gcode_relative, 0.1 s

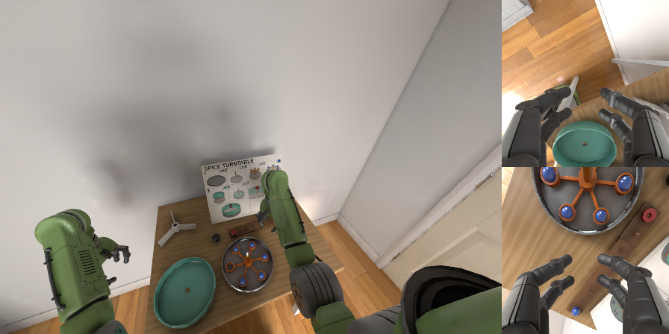R 516 -185 107, -1 0 -100, 74 67 -1, 37, tips 18 -27 147, 18 26 147, -18 26 147, -18 -26 146. L 450 396 119, 0 -1 -100, 94 -34 0, 42, tips 19 29 146, 18 -29 146, -18 -29 146, -18 29 146. Base. Camera 118 -17 754, 77 -16 -61, -20 -98 0

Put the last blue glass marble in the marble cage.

T1 G91 G1 X12.4 Y-19.9 Z-5.4 A0.1 B0.2 C-1.6 S37.5
T2 G91 G1 X0.0 Y0.0 Z0.0 A0.0 B0.0 C0.0 S42.5
